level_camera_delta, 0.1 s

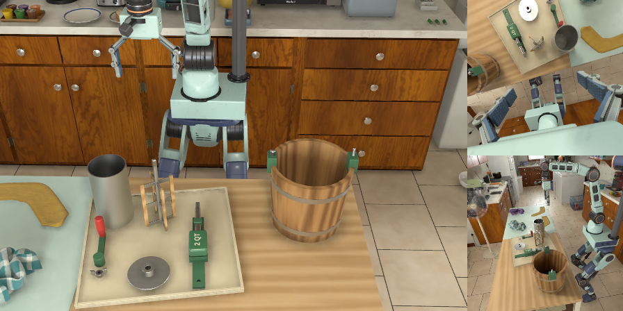R -232 665 1239, 0 100 0, -100 0 5, 138. Base. Camera 1117, 0 60 80, 100 0 0

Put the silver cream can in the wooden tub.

R499500501500500500500 B525518512
